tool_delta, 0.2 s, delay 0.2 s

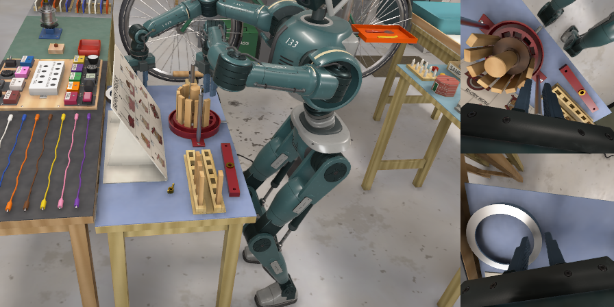R -281 827 1551, 0 100 0, 86 0 50, 28. L -3 689 1288, 0 100 0, 69 1 -72, 21. Base. Camera 872, 6 59 81, 100 -9 0

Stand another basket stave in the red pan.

R500500500 L457578498499500466500 B500500500
